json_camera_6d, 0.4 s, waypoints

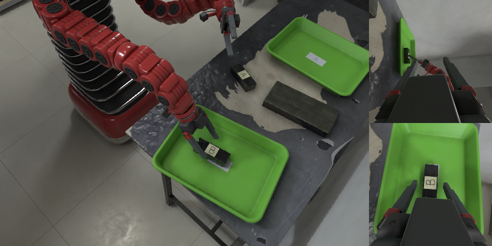R 79 72 909, 49 68 55, -52 73 -45, 70. L 157 -258 935, 5 85 -52, 1 -52 -85, 68. Camera 870, 1 -52 -85
{"right": {"position": [0.079, 0.072, 0.909], "rotation": [0.705, 0.061, -0.706, -0.516, 0.728, -0.452], "gripper": 0.070}, "left": {"position": [0.157, -0.258, 0.935], "rotation": [0.999, -0.037, 0.040, 0.014, -0.520, -0.854], "gripper": 0.068}}

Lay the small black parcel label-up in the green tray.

{"right": {"position": [0.053, 0.019, 0.855], "rotation": [0.707, 0.065, -0.705, -0.513, 0.733, -0.447], "gripper": 0.070}, "left": {"position": [0.157, -0.258, 0.935], "rotation": [0.998, -0.038, 0.039, 0.014, -0.519, -0.855], "gripper": 0.068}}
